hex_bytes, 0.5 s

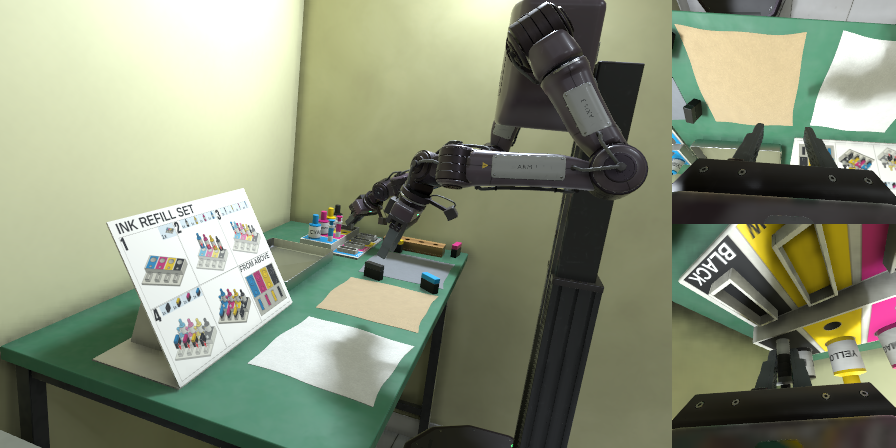R 95 439 1784, -46 71 54, -76 0 -65, 16. L 147 328 1102, -31 94 14, -40 0 -92, 55. Base. Camera 499, 2 25 97, 100 -9 0

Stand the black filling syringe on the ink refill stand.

80F80280C800800800A23800800800800800800811800800800
